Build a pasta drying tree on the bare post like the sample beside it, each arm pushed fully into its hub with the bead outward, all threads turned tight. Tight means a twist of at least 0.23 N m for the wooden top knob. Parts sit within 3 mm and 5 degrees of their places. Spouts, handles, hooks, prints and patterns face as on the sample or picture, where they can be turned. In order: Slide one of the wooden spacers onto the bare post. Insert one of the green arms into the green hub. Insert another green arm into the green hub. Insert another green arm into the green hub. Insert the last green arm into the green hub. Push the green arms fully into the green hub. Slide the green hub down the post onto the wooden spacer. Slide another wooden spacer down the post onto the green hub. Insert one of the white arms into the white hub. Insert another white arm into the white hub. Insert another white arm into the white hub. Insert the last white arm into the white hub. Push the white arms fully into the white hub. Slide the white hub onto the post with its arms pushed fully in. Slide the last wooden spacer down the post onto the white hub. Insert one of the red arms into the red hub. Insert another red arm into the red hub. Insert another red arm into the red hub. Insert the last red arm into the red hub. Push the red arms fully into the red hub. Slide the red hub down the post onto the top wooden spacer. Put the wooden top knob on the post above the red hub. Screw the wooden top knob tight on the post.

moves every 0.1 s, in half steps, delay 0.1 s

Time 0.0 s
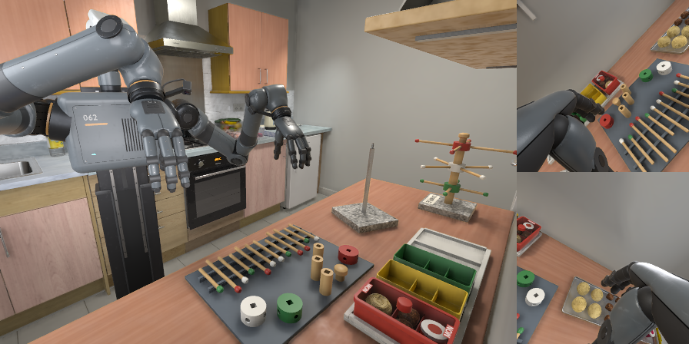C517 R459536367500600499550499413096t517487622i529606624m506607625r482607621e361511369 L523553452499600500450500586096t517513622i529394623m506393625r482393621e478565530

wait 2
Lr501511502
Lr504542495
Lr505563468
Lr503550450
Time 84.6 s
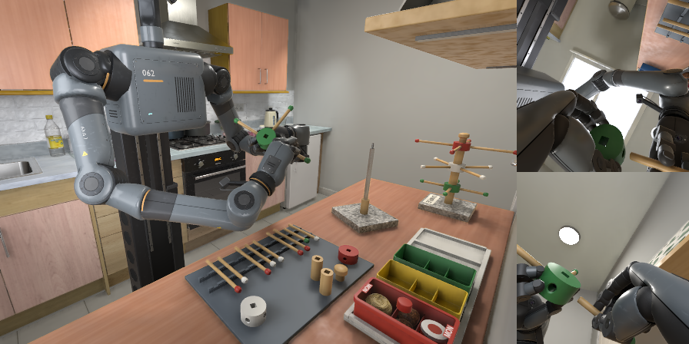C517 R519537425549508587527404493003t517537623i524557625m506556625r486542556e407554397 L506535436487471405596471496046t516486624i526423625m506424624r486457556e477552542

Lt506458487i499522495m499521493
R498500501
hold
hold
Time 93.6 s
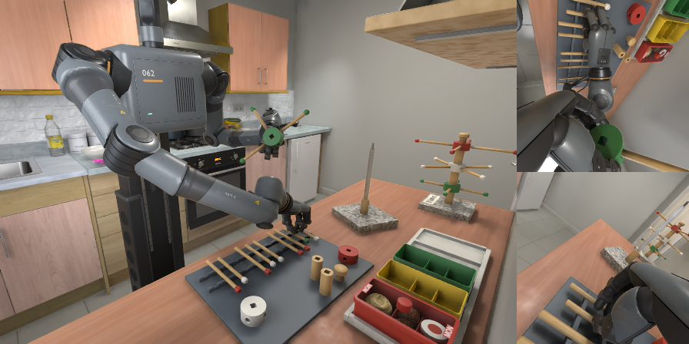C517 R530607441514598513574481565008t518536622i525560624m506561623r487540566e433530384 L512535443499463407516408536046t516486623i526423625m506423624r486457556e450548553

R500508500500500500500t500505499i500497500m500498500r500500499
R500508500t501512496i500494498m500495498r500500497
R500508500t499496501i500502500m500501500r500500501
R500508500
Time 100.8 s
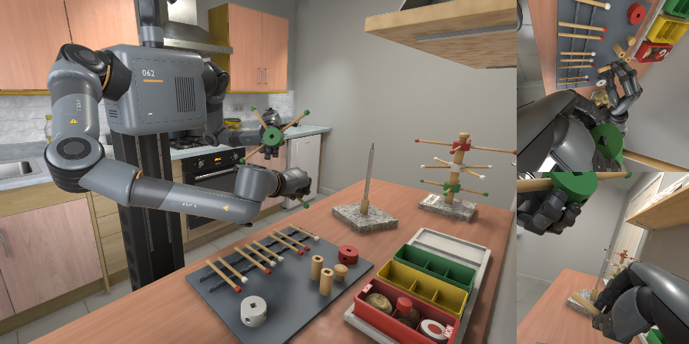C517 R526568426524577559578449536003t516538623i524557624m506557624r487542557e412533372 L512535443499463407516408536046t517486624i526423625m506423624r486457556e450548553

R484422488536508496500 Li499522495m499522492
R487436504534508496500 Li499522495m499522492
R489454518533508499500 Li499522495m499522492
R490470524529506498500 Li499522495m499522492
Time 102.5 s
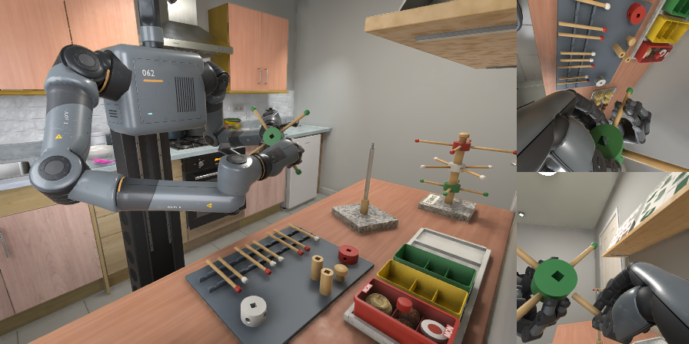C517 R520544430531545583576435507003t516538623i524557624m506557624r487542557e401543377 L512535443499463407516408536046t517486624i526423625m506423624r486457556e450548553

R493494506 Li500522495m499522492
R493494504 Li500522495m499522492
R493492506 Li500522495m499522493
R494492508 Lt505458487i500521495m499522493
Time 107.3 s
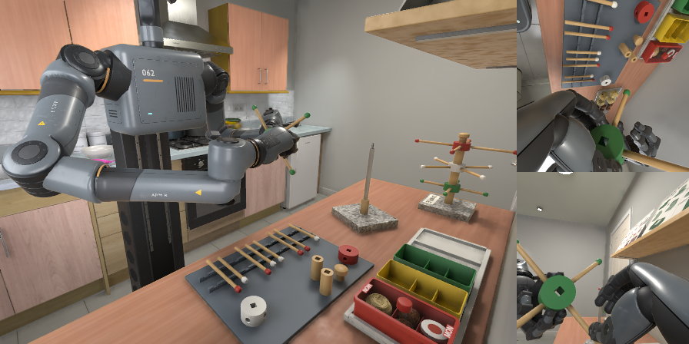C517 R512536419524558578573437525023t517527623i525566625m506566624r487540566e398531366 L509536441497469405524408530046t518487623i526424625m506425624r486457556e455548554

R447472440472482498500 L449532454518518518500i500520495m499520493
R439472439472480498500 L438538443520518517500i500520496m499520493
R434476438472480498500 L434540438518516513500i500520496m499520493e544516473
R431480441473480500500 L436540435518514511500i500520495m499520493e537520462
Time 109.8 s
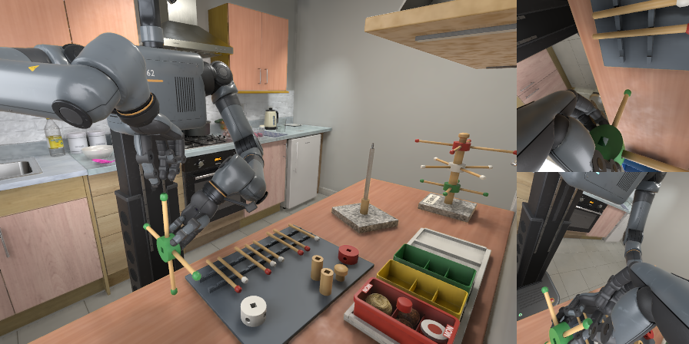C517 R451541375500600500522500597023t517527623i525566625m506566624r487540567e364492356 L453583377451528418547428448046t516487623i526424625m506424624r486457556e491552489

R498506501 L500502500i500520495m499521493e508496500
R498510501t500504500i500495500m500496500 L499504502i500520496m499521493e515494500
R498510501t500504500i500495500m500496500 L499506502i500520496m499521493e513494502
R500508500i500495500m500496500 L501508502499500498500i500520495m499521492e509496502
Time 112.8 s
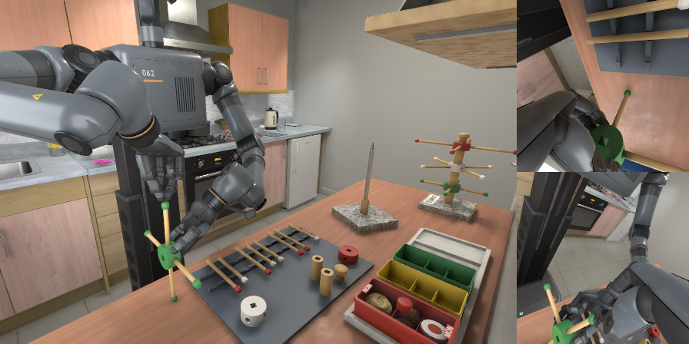C517 R451550374500600500522500597000t516541623i524552625m506551624r487541561e363495356 L452588377451527417546428449046t517487623i526424625m506424625r486457556e493551490

R500510500t501502500 Li500520495m499521492
R500508500r500500501 Li500520495m499521493
R500506500t501503500i500496500 Li500520495m499521493
Li500520495m499521493
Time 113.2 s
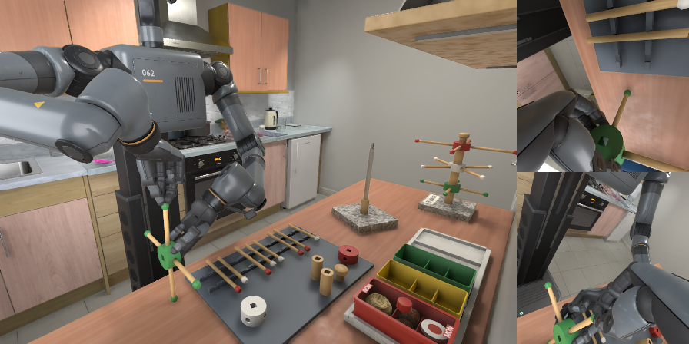C517 R451552375500600500522500597000t516541623i524552625m506550624r487541561e363496356 L452588377451527417546428449046t517487623i526424625m506425624r486457556e493551490

Rt501503499 Li500520495m499521493
Li500520495m499521492
Li500520495m499521492
Li500520495m499521493
Li500520495m499521493
R500506500 L502500501505500503500i500520495m499521493
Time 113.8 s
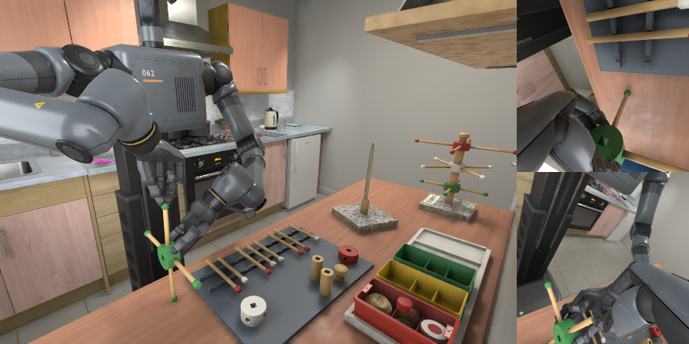C517 R451552375500600500522500597000t516541623i524551625m506550624r487541561e363496356 L452588377451527417546428449046t517487623i526424625m506425624r486457556e493551490

R499508498 L504498501i500520495m499521492
R499512498 L504500501505500503500i500520495m499521492
R499516498t501505499i500496499 Li500520495m499521492
R498520501t501506498i500495498m500501500r500499501 L502502499i500520495m499521492
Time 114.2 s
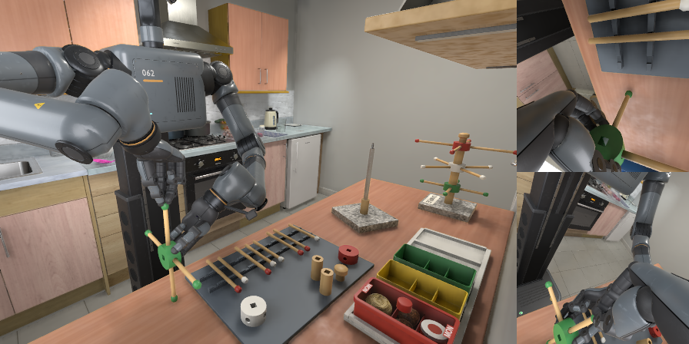C517 R451552375501600500522499597000t516540623i524551625m506549623r487541561e364496356 L453588377450529418547430446046t516487623i526424625m506424625r486457556e493551489

R498524499 L500504500i500520495m499521492
R497526497m500501501r500500501 Li500520495m499521492
R499530496r500500501 L501506498i500520495m499521492
R499534496 Li500520495m499521492
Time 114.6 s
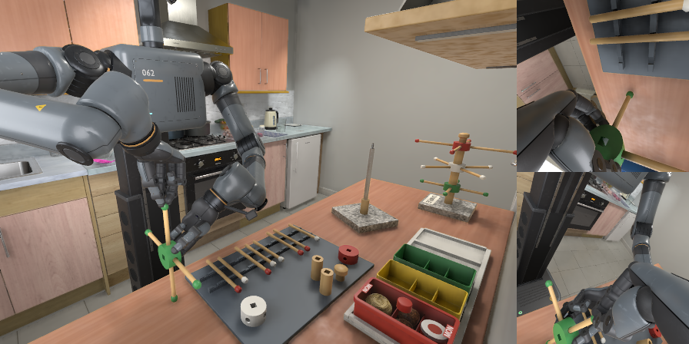C517 R451553375501600500522500597000t516539623i524549624m506548622r487541562e364497356 L452588378450529418547430447046t516487623i526424625m506424624r486457556e493551489

R498536494 L503506495i500520495m499521492
R496536495 Li500520495m499521492
R497536497 L501504498i500520495m499521492
R495534497 L501502498i500520495m499521492
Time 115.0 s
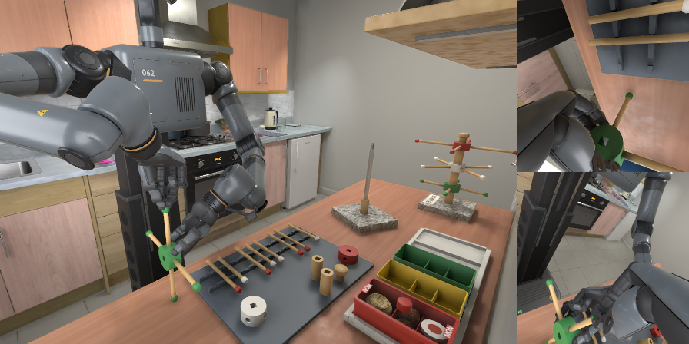C517 R451555375501600500522500597000t516539623i524549624m506547622r487541563e364498356 L453589378450529418547430446046t516487623i526424625m506424624r486457556e493551489

Li500520495m499521492
Li500520495m499521492
R497528497 Lt507457487i500520495m499521492
R497526497 Li500520495m499521492
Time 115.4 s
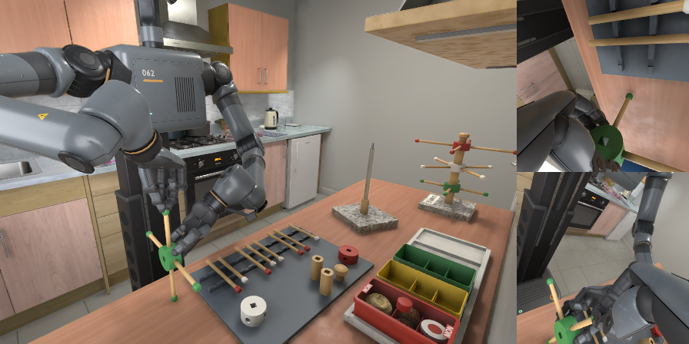C517 R451556375501600500522500597000t516539623i524549624m506547622r487541563e364498356 L453590378450529418547430446046t516486623i526424625m506424624r486457556e493551489

Li500520495m499521492
Li500521495m499521492
R495526497 L503502495504500501500i500521495m499521492
R495528497 L502502493t505458487i500521495m499521492
R497530497 L502504493504498501500i500521495m499521493
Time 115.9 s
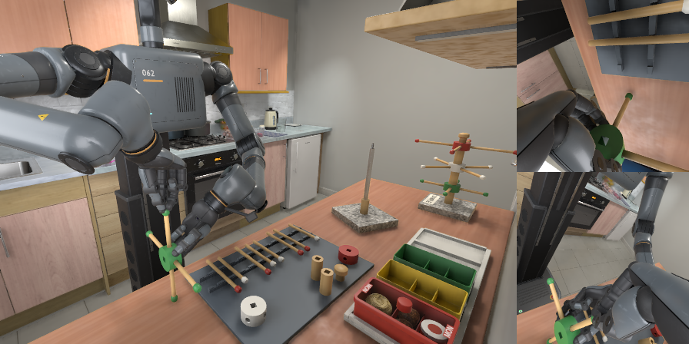C517 R451556375501600500522500597000t516539623i524549624m506547622r487541563e364498356 L453590378450530418547430446046t517486623i526424625m506424624r486457556e493551489

R497534497 Li500521495m499521493
R497536497 L503506497i500521495m499521493
R495536497 Li500521495m499521493
R497536497 L501506496i500521495m499521493
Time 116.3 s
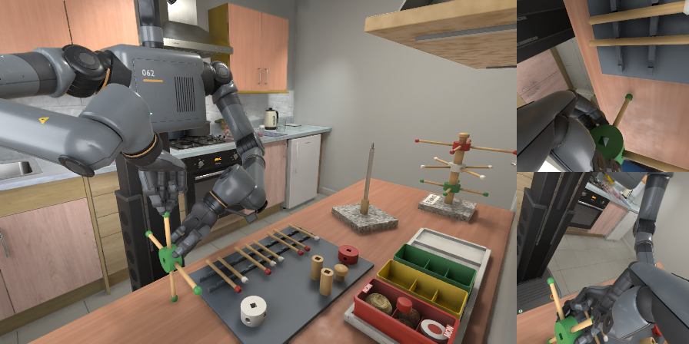C517 R451557375501600500522500597000t516539623i524549624m506547621r487541563e364499356 L453590377451531419548431445046t517486623i526424625m506424624r486457556e493551488

R497536497 Li500521495m499521493
R497536497 L501504496i500521495m499521493
R497536497 Li500521495m499521493
L503502497i500521495m499521493
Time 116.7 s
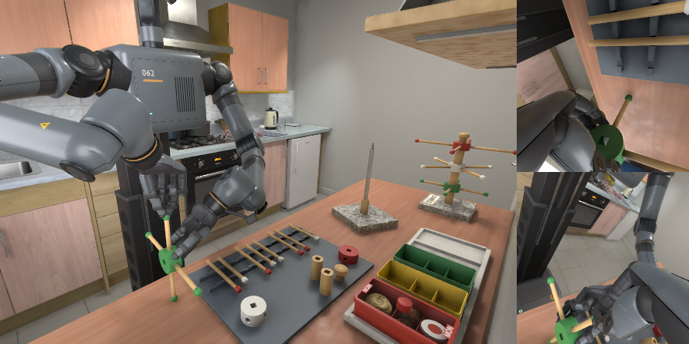C517 R451559375501600500522500597000t516539623i524549624m506547621r487541563e364499356 L453591377451531419548431445046t517486623i526424625m506424624r486457556e492551488

R496536495 Li500521495m499521493
Li500521495m499521493
R496536493 Li500521495m499521493
Li500521495m499521493
Li500521495m499521493
Li500521495m499521493
Li500521495m499521493
L504504493i500521495m499521493
L504504491i500521495m499521493
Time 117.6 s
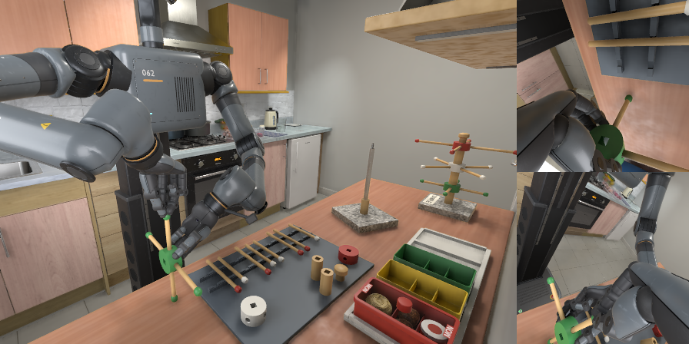C517 R451559375501600500522500597000t516539623i524549624m506546621r487541563e364499356 L453591377451531418548431445046t517486623i526424625m506424624r486457556e492551488

Li500520495m499521493
L504504493i500520495m499521493
Li500521495m499521493
Lt504458487i500520495m499521493
R496532495 Li500520495m499521493
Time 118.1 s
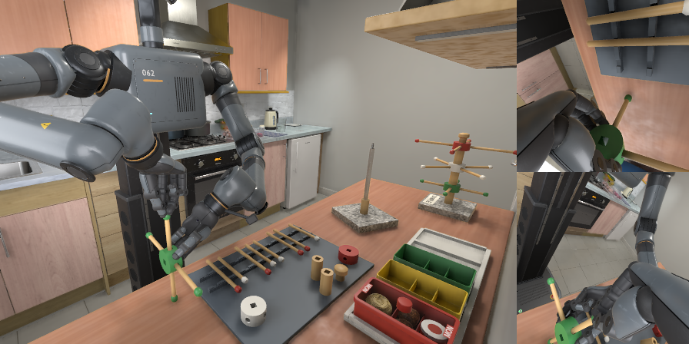C517 R451559375501600500522500597000t516539623i524549624m506546621r487541563e364499356 L453591377451531418548431445046t517486623i526424625m506424624r486457556e492551488

R496522495 Li500520495m499521493
R498508492 Li500520495m499521492
R498490494 Li500520495m499521492
R499480498 Li500520496m499521493
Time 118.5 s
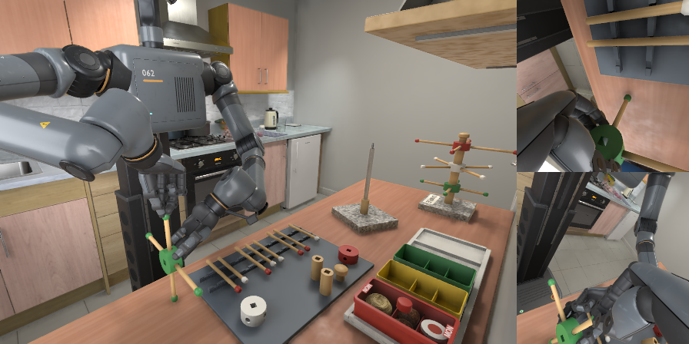C517 R451558375501600500522500597000t516539623i524549624m506547622r487541563e364499356 L453591377451531418548432445046t516486623i526424625m506424624r486457556e493551487

R500482500t501508498i500499499m500501501 Li500520496m499521493
Rt501509498i500498499 Li500520496m499521493
Rt502510497m500499499 Li500520495m499521493
Rm500499500 Li500520495m499521493
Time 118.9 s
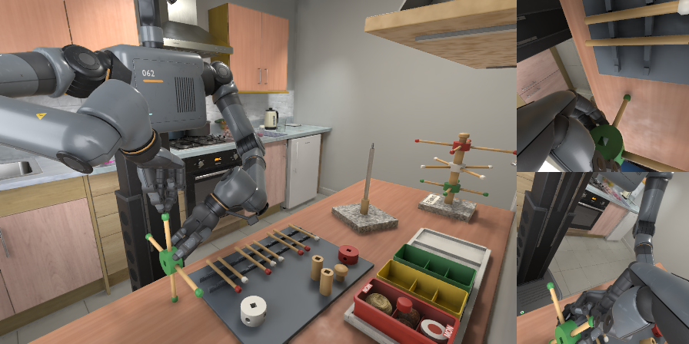C517 R451555375500600500522500597000t516540624i524549624m506549623r487541563e363497356 L453591376451531418548432445046t516486623i526424625m506424624r486457556e493551487

Rt502509497i500498499 Li500520495m499521493
R502500499t502510497m500499500 Lt506457487i500520495m499521492
R500494500t502509498r500500498 Li500520495m499521492
R500484500t501503499i500502500m500502501 L500500500i500520495m499521493
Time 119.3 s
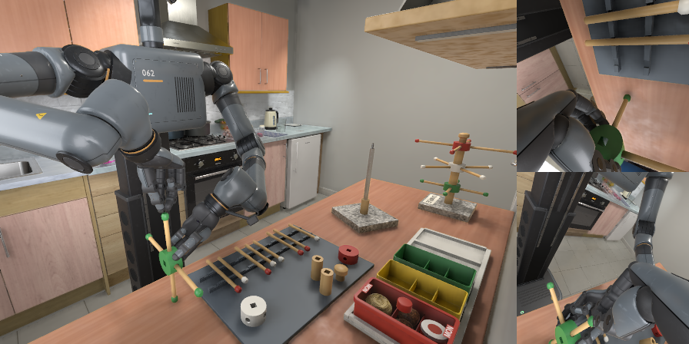C517 R451555374500600500522500597000t516540623i524549624m506548623r487541563e364497356 L453591376451531418548432445046t516486623i526424625m506424624r486457556e493551487

R500474500r500500499 L500494500i500520495m499521493
R505470503502502499500t500502499i500502500r500500502 L501486502498502499500i500520495m499521493
R514472506508506498500t500504499 L501476504494504495500i500520495m499521492
R527474515513512494500m500499500 L509468516488504489500t505458487i500520495m499521492
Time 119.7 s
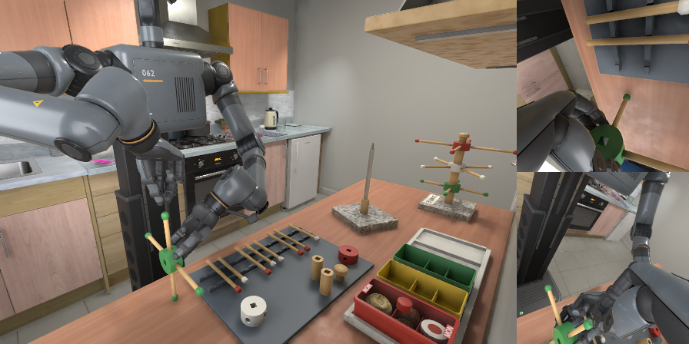C517 R451549375501600501524498597000t516539624i524549625m506550624r487541563e364495356 L453589376451531419547431445046t517486623i526424625m506424624r486457556e494550488

R546474528513514494500i500502500 L524464539480506483500i500520495m499521493
R559472539512512497500t501503499i500502500m500499500 L538460560475506480500i500520495m499521493
R566472548510510497500i500502500m500501500 L551458575474506481500i500520495m499521493e528496596
R569474553508510498500i500502500r500500501 L559458583476506482500i500520495m499521492e524492604
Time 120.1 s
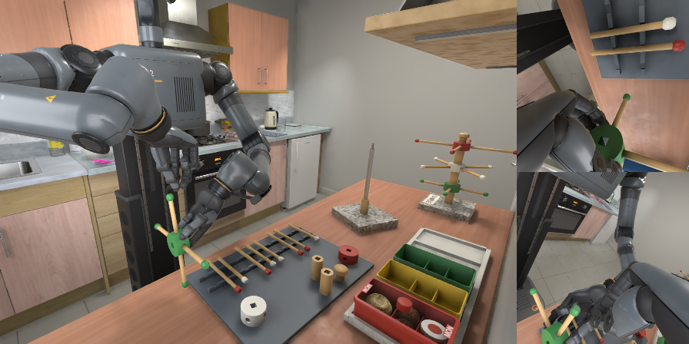C517 R460544380504599510531490594000t516539624i524550625m506550624r487541563e368498355 L458582383451526417537420453046t517486623i526424625m506424624r486457556e499550498

R568476555506510498500i500502500m500501500 L564462584478504481500i500520495m499521492
R566478554506510498500t501504499i500502500m500499500 L565466581479502483500i500520495m499521492
R564480554506508498500i500502500r500500499 L565472581479502485500i500520495m499521493
R564480556504508499500i500502500 L569478580481502485500i500520495m499521493
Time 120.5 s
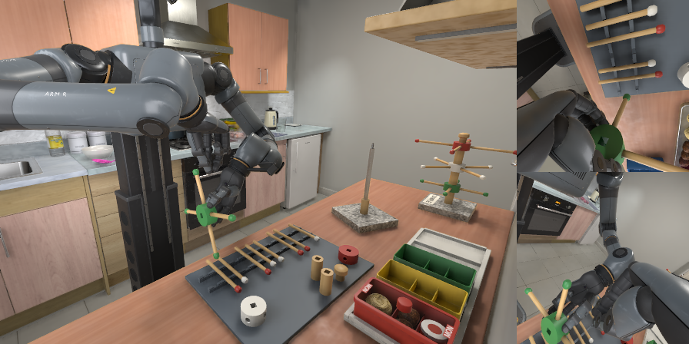C517 R476538393506599515539484591000t516539624i524550625m506550624r487541564e384503353 L474572403452517414522408469046t517486623i526424625m506424624r486457556e504544527

R565482560504508499500t500503499i500502500 L571484579480502483500i500520496m499521493
R564484563504508499500i500502500 L573488581479502483500i500520496m499521493e476462598
R561486561502508499500i500502500 L575492580479500485500i500520495m499521492e466464593
R561488561502508499500i500502500 L577496578481500485500i500521495m499521492e462464584
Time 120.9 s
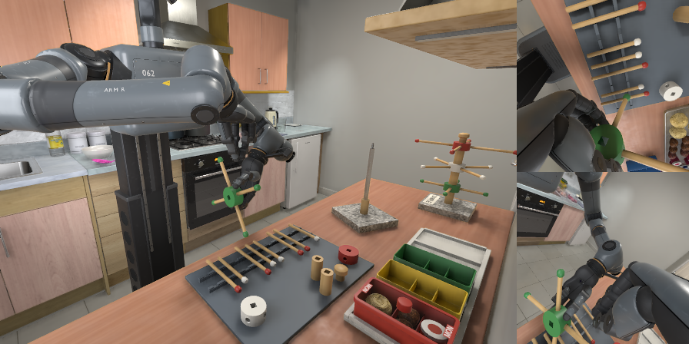C517 R491535406506598517544482588000t515539624i524550625m506550624r487541563e399505353 L489569421452510413510402483046t517486623i526424625m506424624r486457556e500536548

R562490563502508499500i500502500 L576500576479500483500i500521495m499521492
R560492564500508500500i500502500 L578504575479498483500i500520495m499521492
R560492564500508500500i500502500 L580510575479498483500i500520495m499521493
R561492566500508500500i500502500 L580514575478498481500i500520495m499521493
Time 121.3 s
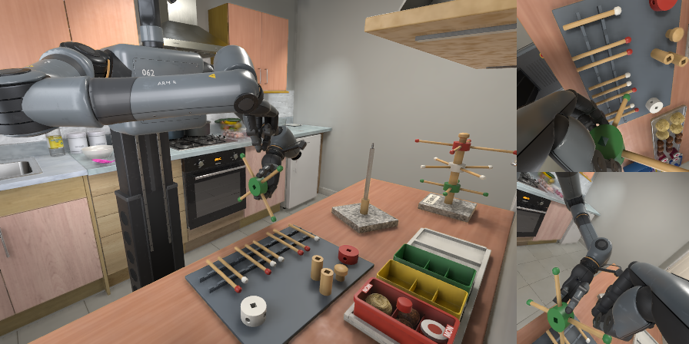C517 R502533418507598517548482586000t515539624i524550625m506550624r487541563e410504356 L504568436453504412500400496046t517486623i526424625m506424624r486457556e493531559

R559494568500508500500i500502500 L581518572475498480500i500520495m499521492
R557496569500508500500i500502500 L581520570475498478500i500520495m499521492
R557498567500508500500i500502500 L581526570475496478500i500520496m499521493
R557502567498508501500 L578530567472496477500i500520496m499521493
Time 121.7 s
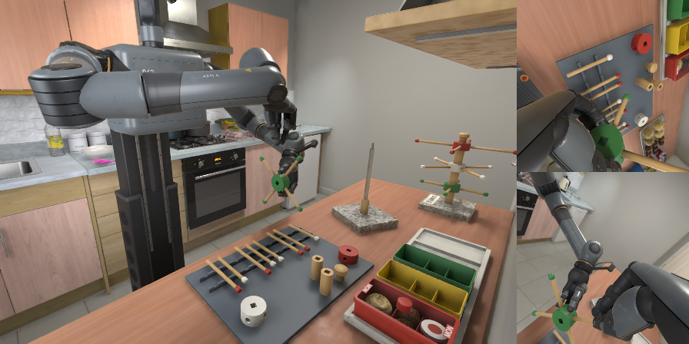C517 R517532435506598516554483583000t515539624i524550625m506550624r487541563e430501364 L524572453454494411484403515046t517486623i526424625m506424624r486457556e480533564

R557504569497508503500 L571532559472496475500i500520495m499521492
R556506571497508503500 L564532550472494475500i500521495m499521492
R556508571496510501500 L553530541472494475500i500521495m499521492
R555510569494512502500 L542528531474494474500i500520495m499521493
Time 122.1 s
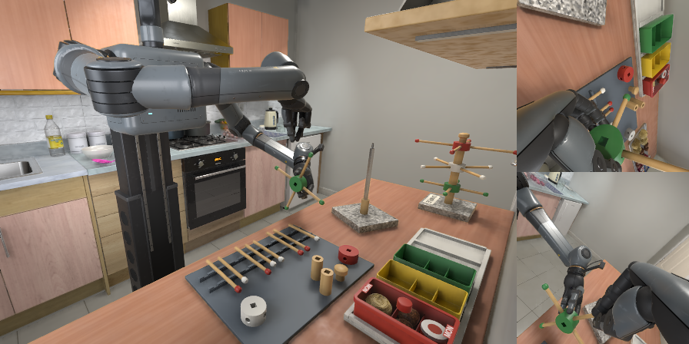C517 R527532448505599514558486580000t515539624i524550625m506550624r487541563e441498372 L537578465455484412469411532046t517486623i526424625m506424624r486457556e476540560

R553514568493512504500 L529524521474494474500i500520495m499521493
R548520565491512505500 L518518511477494478500i500520495m499521493
R539526557487514506500 L507510504485496484500i500520495m499521492
R529528542487514504500 L502506501491496490500i500520495m499521492
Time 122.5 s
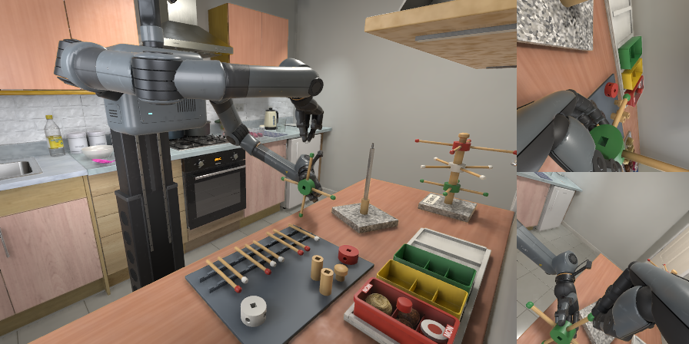C517 R539536463502600508565492575000t515539624i524550625m506550624r487541563e453493387 L544583470455475414452426547046t517486623i526424625m506424624r486457556e474547551

R515520523490510503500 Li500520495m499521492
R504512507494508502500 Li500520496m499521493
R499506498 Li500520496m499521493
Li500520496m499521493
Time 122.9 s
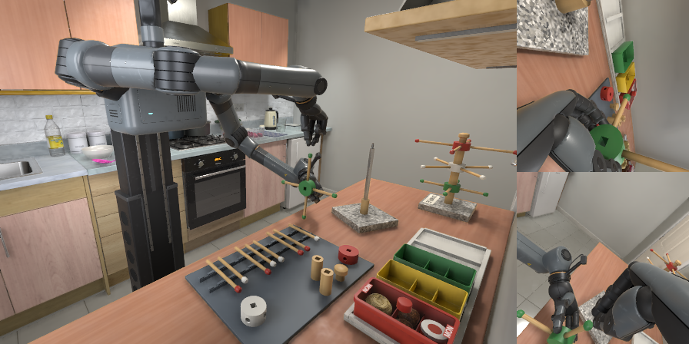C517 R543541469500600500572500570000t515539624i524550625m506550624r487541563e458490396 L545583470455474414448430549046t517486623i526424625m506424624r486457556e473549549

Ri500503500 Lt504458487i500520495m499521492
Ri500503500 Li500521495m499521492
Ri500503500 Li500520495m499521492
Ri500502500 Lt505458487i500520495m499521492
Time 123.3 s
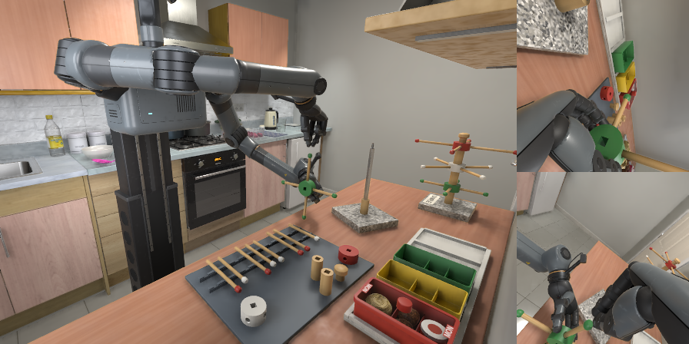C517 R543541469500600500572500570000t515539624i524550625m506550624r487541563e458490396 L545583470455474414448430549046t516486623i526424625m506424624r486457556e473549549

Ri500502500 L497498503i500520495m499521492
Ri500502500 L497496505i500520495m499521492
Ri500502500 Li500520495m499521492
Ri500502500 Li500520495m499521492
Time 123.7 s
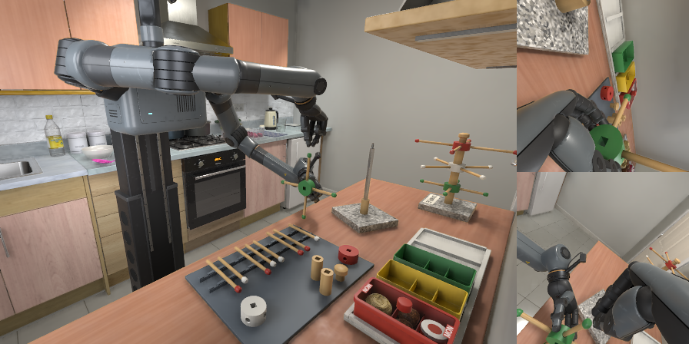C517 R543541469500600500572500570000t515539624i524550625m506550624r487541563e458490396 L544583471455474414448430549046t516486623i526424625m506424624r486457556e473549550

Ri500502500 L498500501i500520495m499521492
Ri500502500 Li500520495m499521492
Ri500502500 Li500520495m499521492
Ri500502500 Li500520495m499521492
Ri500502500 Li500520495m499521492
Ri500502500 Li500520495m499521492
Ri500502500 Li500520495m499521492
Ri500502500 Lt506458487i500520495m499521492
Ri500502500 Li500520495m499521492
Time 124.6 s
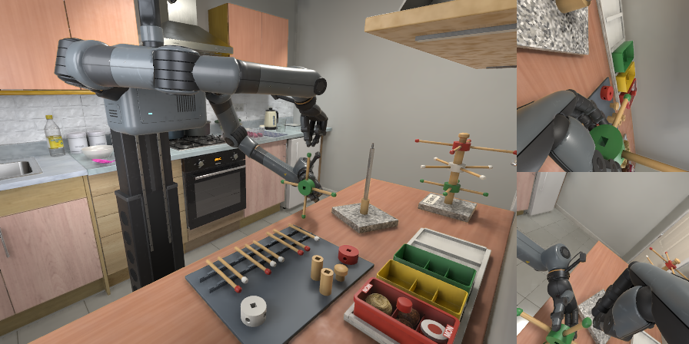C517 R543541469500600500572500570000t515539624i524550625m506550624r487541563e458490396 L544583471455474414448430549046t516486623i526424625m506424624r486457556e473549550

Ri500502500 Li500520496m499521493
Ri500502500 Li500520495m499521493
Ri500502500 Li500520495m499521493
Ri500502500 Li500520495m499521493
Ri500502500 Li500520495m499521493
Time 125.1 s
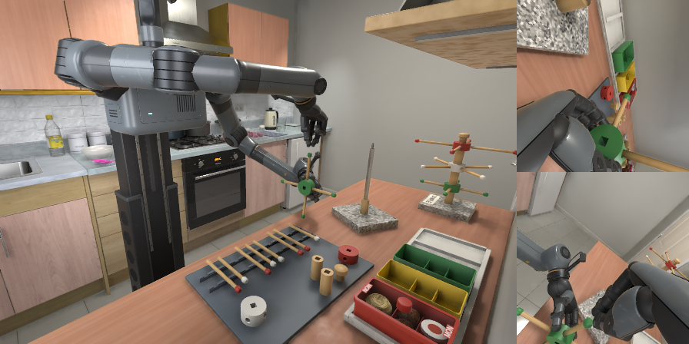C517 R543541469500600500572500570000t515539624i524550625m506550624r487541563e458490396 L544583471455474414448430549046t517486623i526424625m506424624r486457556e473549550

Ri500502500 Li500520495m499521492
Ri500502500 Li500520495m499521492
Ri500502500 Li500520496m499521493
Ri500502500 Li500520496m499521493
Ri500502500 Lt504458487i500520495m499521493
Ri500502500 Li500520495m499521492
Ri500502500 Li500520495m499521492
